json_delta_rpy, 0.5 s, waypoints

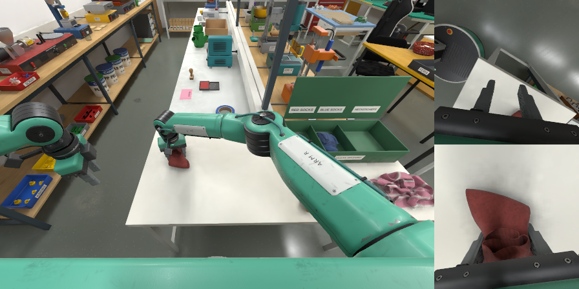R 608 192 14, 0 0 -100, -28 96 0, 63. L 397 374 196, 1 0 -100, 93 38 1, 40. Base. Head 0 49. Camera 133 3 638, 66 0 -75, 0 -100 0

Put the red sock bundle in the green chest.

{"right": {"position": {"x": 0.2, "y": -0.7, "z": -0.2}, "rotation": {"roll": 0.2, "pitch": 0.1, "yaw": 0.0}, "grip": 0.52}, "left": {"position": {"x": 0.1, "y": 0.1, "z": -0.1}}, "base": {"forward": 0.0, "left": 0.1, "turn_left": 0.0}}
